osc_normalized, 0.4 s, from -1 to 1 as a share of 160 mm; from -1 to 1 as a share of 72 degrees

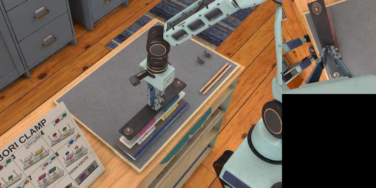R 409 102 151, 0 0 -100, 100 0 0, 16. Base. Camera -1 648 1064, 40 -47 -79, -75 -66 0

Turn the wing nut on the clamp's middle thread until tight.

[-0.002, 0.002, -0.003, 0.000, 0.000, -0.075, 1.00, 0.000, 0.000, 0.000]
